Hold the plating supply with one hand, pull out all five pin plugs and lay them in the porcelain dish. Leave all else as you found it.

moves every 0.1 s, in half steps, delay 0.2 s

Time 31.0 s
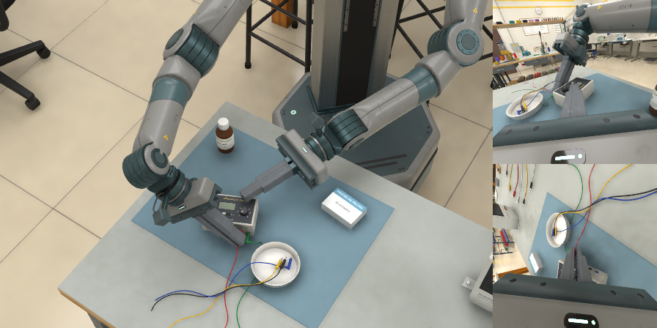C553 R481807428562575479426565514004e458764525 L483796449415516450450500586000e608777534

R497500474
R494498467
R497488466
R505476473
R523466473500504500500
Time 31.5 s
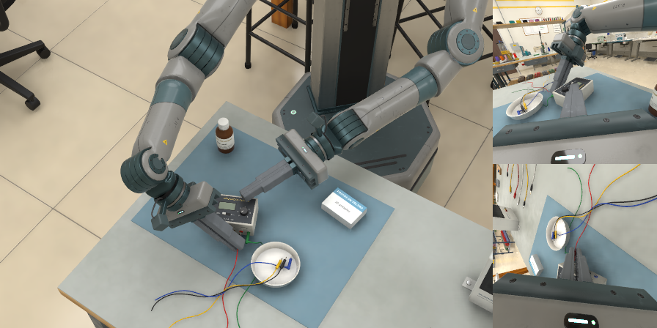C553 R481807425563575479426566514004e462760521 L483796449415516450450500586000e608777534

R544466468500510498500
R564474463500516498500
R576486464499520496500
R571496470497520494500
R558498478497516494500
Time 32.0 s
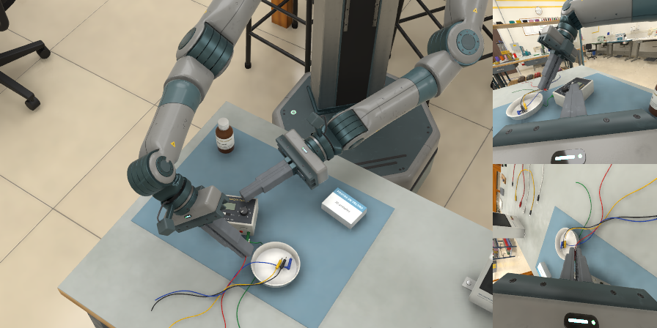C553 R487801418562575476427566517004e466755516 L483796449415516450450500586000e608777534

R535500487499510496500
hold
R506500499
hold
hold
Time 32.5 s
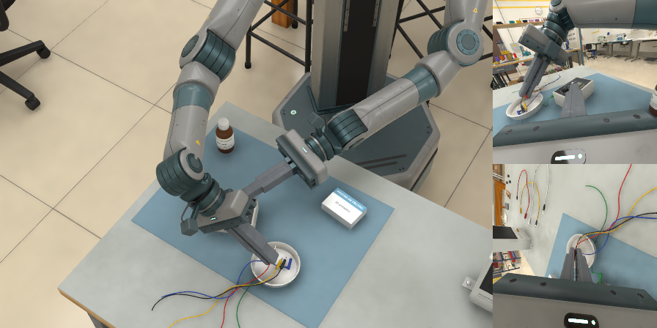C553 R498800413561573469431568524004e467762518 L483796449415516450450500586000e608777534

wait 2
R500514500
R500526500
R502534500
R500530500
R500520500
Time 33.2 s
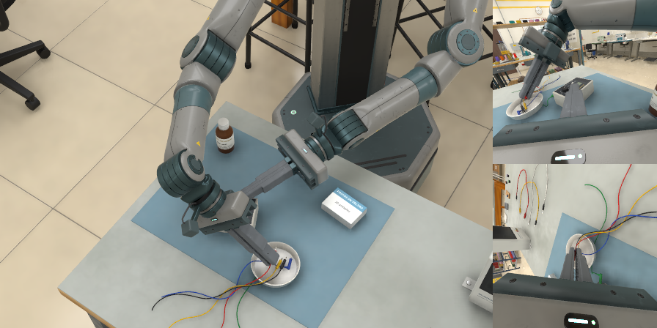C553 R498803413561573469431568524004e468763518 L483796449415516450450500586000e608777534

hold
hold
hold
hold
hold
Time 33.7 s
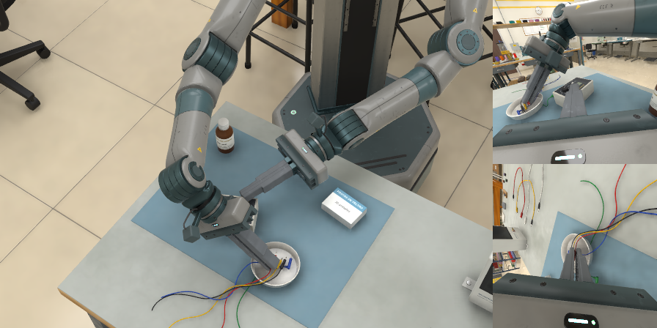C553 R498806413561573469431568525004e468764518 L483796449415516450450500586000e608777534

R500500500500500500510
hold
hold
hold
R498500502
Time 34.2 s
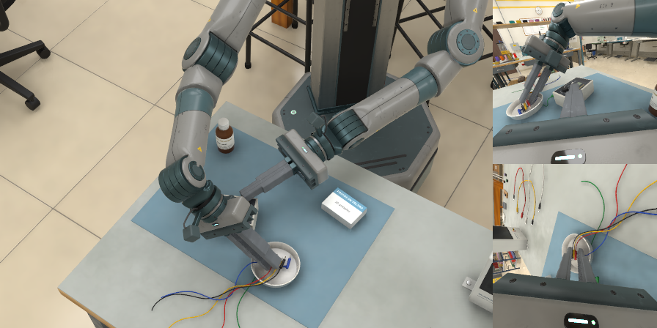C553 R498806413561573469431568524014e468763518 L483796449415516450450500586000e608777534

R492484503e502498500
R483468508
R465458523500494502500
R447462543500488502500
R430478562501482504500
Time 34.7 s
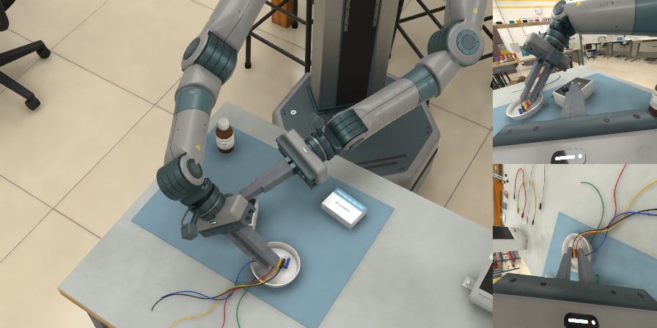C553 R497804414561573469431568525014e468763518 L483796449415516450450500586000e608777534

R427496570503478504500
R442514562503480504500
R468526545502484502500
R495536523
R515536506
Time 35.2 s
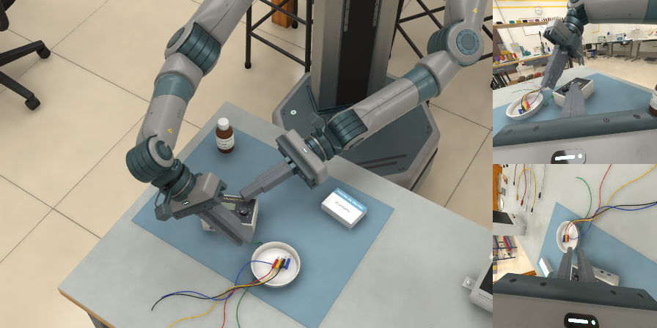C553 R483800427562575478426566515014e457761524 L483796449415516450449501586000e608777534

R522532497502498500500
R522524495
R512514496
R506506499
hold
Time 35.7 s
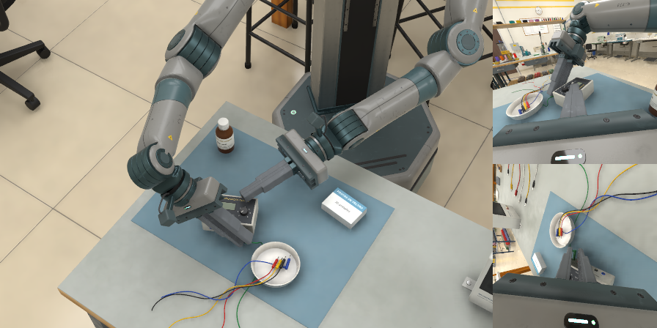C553 R485806428563575480426566514014e459763524 L483796449415516450450500586000e608777534

hold
hold
R500500500500500500486
hold
hold
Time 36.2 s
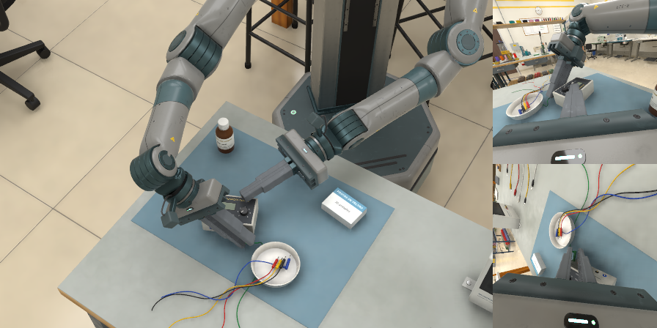C553 R486807428563575480426566514014e459764524 L483796449415516450450500586000e608777534

hold
R502502498
R501502490
R497502480
R496500468
R494496458
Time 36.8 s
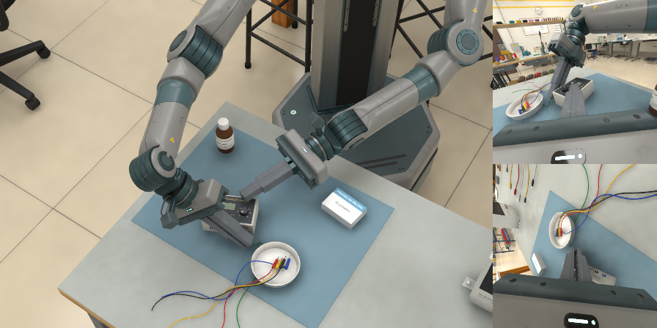C553 R485807428563575482426566514005e460763523 L483796449415516450449501586000e608777534

R501480462
R512466468498504502500
R532460466498512500500
R552470463497520496500
R558484466497524494500
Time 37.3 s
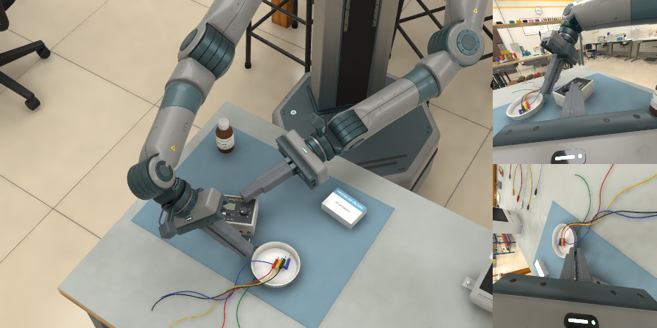C553 R487803419562575479426566515005e467755515 L483796449415516450450501586000e608777534

R551494475499522494500
R530498486499514494500
R515498494
hold
hold
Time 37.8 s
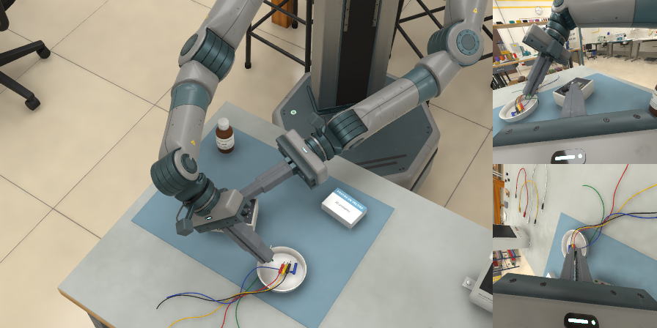C553 R496801414561573470431568524005e467760518 L483796449415516450449500586000e608777534

hold
hold
hold
R502506500504500512500
R504514497507500521500
R508520497510500533500
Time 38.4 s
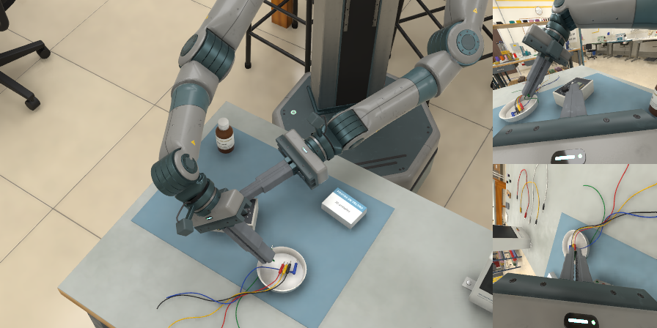C553 R496800414562573470431568524005e467761518 L483796449415516450449500586000e608777534

R508524497513500539500
R506526497513500537500
R504524497510502529500
R502516498506502517500
hold
